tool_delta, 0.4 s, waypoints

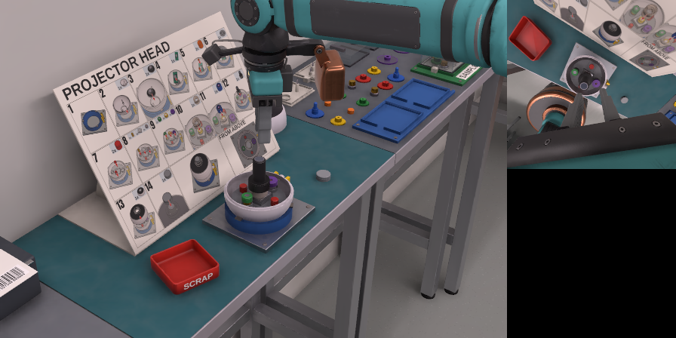R 19 630 1085, 0 100 0, -10 0 100, 30. Camera 803, 0 55 84, 100 -1 0

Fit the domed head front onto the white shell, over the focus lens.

R443639501500505500523
